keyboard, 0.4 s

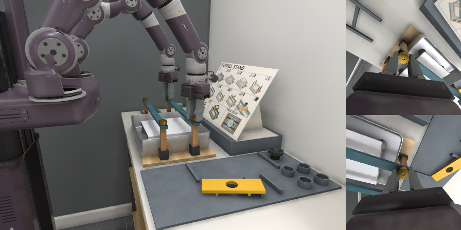R 78 243 766, 0 100 0, 72 0 -69, 29. L -24 242 1121, 1 100 0, 71 0 -71, 29. Base. Camera 406, 0 30 96, 100 1 0

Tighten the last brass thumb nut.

R> z14 L> d1 z14
